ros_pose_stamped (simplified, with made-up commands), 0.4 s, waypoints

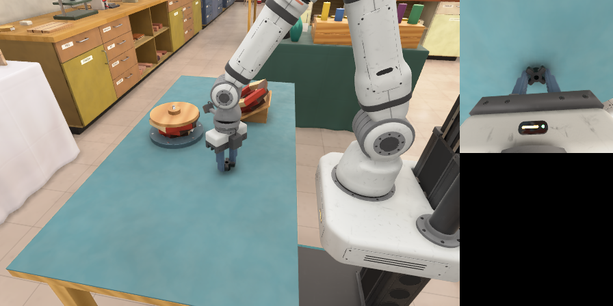R 441 22 20, 0 0 -100, -60 -80 0, 34. Base. Camera 313 630 513, 16 -79 -59, -98 -19 0
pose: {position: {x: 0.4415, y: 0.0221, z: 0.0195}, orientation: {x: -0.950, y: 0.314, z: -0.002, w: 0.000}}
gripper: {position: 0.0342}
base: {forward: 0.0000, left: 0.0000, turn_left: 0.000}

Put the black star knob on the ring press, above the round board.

pose: {position: {x: 0.4491, y: 0.0163, z: 0.0484}, orientation: {x: -0.967, y: 0.255, z: -0.001, w: 0.000}}
gripper: {position: 0.0007}
